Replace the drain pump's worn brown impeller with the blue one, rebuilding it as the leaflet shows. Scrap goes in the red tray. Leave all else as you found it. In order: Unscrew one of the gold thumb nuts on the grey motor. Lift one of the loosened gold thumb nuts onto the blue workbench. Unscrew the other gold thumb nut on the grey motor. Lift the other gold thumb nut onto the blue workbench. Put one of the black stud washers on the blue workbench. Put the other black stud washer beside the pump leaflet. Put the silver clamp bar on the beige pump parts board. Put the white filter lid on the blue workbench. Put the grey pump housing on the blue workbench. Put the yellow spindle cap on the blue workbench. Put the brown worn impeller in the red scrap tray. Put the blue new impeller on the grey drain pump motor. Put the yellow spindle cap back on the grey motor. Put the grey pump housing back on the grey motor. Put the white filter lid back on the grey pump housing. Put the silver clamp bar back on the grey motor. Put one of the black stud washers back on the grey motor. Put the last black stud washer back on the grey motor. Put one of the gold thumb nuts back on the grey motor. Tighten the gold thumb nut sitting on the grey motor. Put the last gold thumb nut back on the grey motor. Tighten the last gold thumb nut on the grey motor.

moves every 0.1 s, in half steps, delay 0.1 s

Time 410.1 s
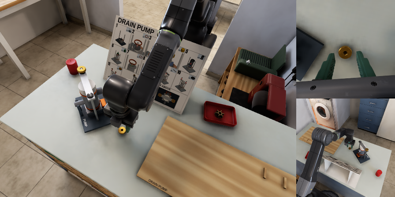C553 R488651329500600501591500459042e535539389

hold
R499498502
hold
R499498502
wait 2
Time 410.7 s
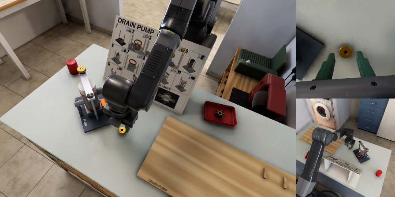C553 R488651329500600500591500459042e535539389

R500512500
R500524500498500499500
R500530500
R501526503
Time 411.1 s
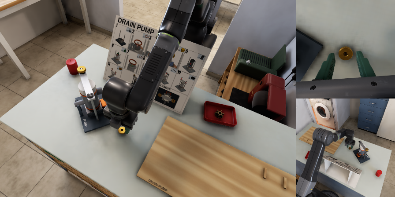C553 R488655329500600500591500459042e534541388

R501516503
R502506501
hold
hold
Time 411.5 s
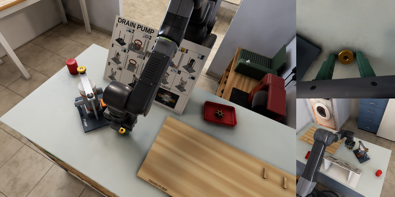C553 R488658329500600500591500459042e534543387

R501498503500500500480
hold
hold
hold
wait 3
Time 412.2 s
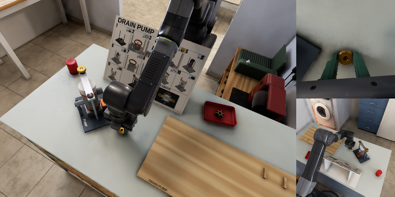C553 R488658329500600500591500459028e534543387

R500498500499500502491
hold
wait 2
R501486503
R501472503500496500500
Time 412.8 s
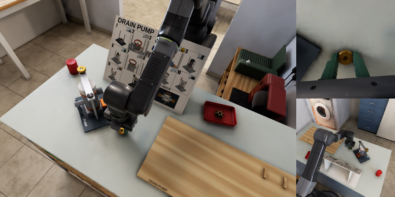C553 R488658329500600500591500459028e534542388

R501452503500484500500
R499434502500470500500
R495416504500458500500
R491404506501452498500
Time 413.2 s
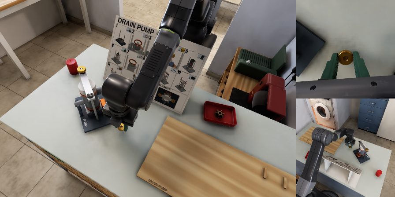C553 R488648329500600499595500470028e535538390

R485400507501450498500
R480402508500450500500
R474406513500450500500
R467408516500450500500
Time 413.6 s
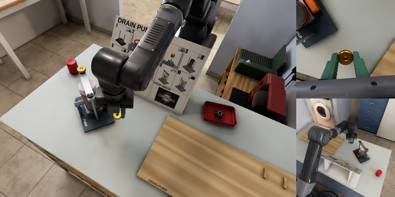C553 R484627330500600499600500508028e536530397

R459410518500448500500
R450416519502448501500
R440428524500450500500
R436446526500452500500
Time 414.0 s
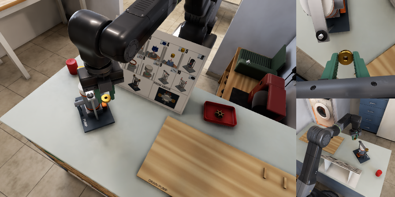C553 R473606334500600500587500549028e532526403

R445480523499460502500
R461510517499470502500
R482530509500484500500
R495534504
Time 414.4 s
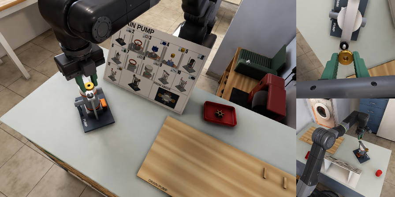C553 R463604338500600500570500571028e527529403

R502522501
hold
hold
hold
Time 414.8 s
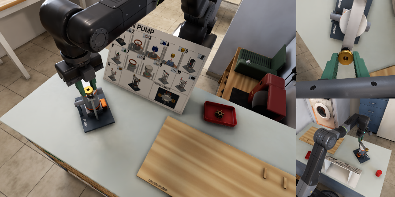C553 R462608338501600500570500571028e526529403

hold
hold
hold
R504498501
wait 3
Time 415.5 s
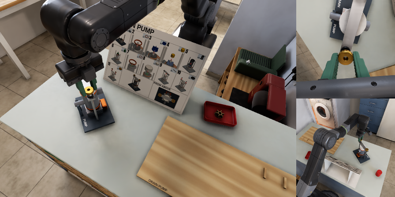C553 R463608338501600500570500571028e527529403

R501500503
R501502503
R502504501
R502506501
R502506501
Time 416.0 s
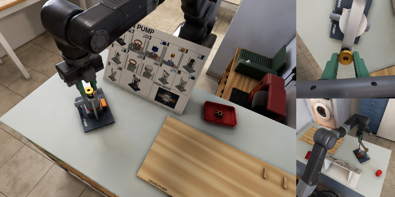C553 R463609338501600500570500571028e526530403

R502506501
R502506501
R503508502
hold
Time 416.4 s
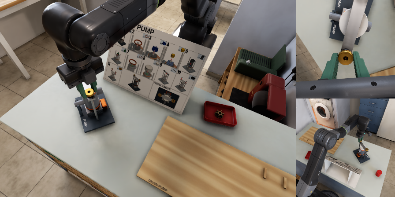C553 R462611338501600500570500571028e526530402

R502502501
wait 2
R502502501501548503500
R502502501501596503500
R502502501500612500500
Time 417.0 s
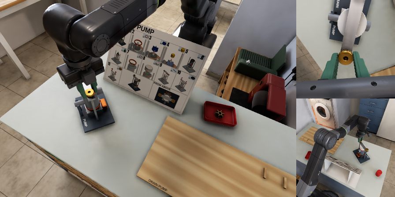C553 R462611338500600500579500561028e526530402

R502502501500614500500
R502502501500614500500
R502502501500614500500
R502502501499616502500
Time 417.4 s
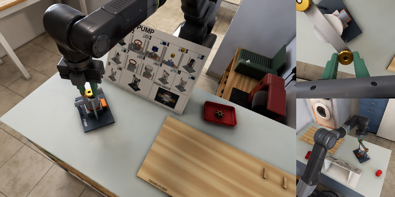C553 R462611338500600500598500480028e526530402

R502502501499616502500
R502502501500614500500
R502502501500614500500
R502502501500616500500
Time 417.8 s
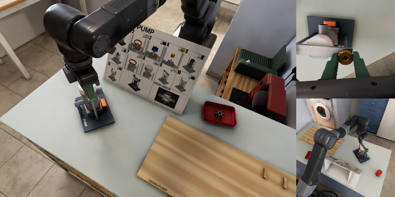C553 R463611338500600500549500413028e526530402

R502502501500616500500
R502502501500614500500
R502502501500614500500
R502502501500616500500
